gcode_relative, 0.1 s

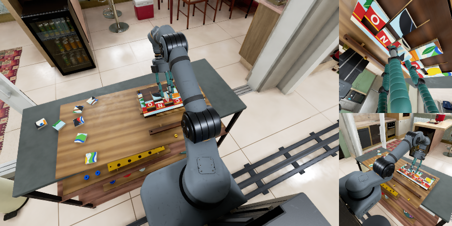R 559 -90 88, -46 1 -89, 89 -1 -46, 58. Base. Camera 7 141 767, 52 -22 -82, -39 -92 0

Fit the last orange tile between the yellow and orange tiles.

G91 G1 X7.0 Y-9.4 Z-0.6 A-0.1 B0.1 C-9.7 S50.8
